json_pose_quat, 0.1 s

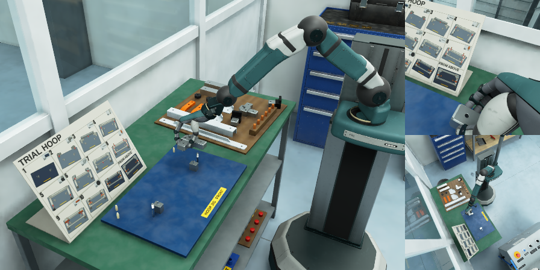R 432 -577 944, 47 -2 -88, -2 -100 2, 27, tips 16 26 124, 22 67 125, 4 68 125. Base. Camera 1433 14 1746, -74 -38 -55, -46 89 1
{"arm": {"position": [0.432, -0.577, 0.944], "rotation": [0.011, 0.971, -0.009, 0.240], "gripper": 0.027, "thumb": [0.016, 0.026, 0.124], "index": [0.022, 0.067, 0.125], "middle": [0.004, 0.068, 0.125]}, "base": [0.000, 0.000, 0.000]}

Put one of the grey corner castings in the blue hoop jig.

{"arm": {"position": [0.413, -0.624, 0.941], "rotation": [0.015, 0.976, -0.017, 0.217], "gripper": 0.012, "thumb": [0.020, 0.057, 0.113], "index": [0.021, 0.050, 0.120], "middle": [0.005, 0.056, 0.119]}}
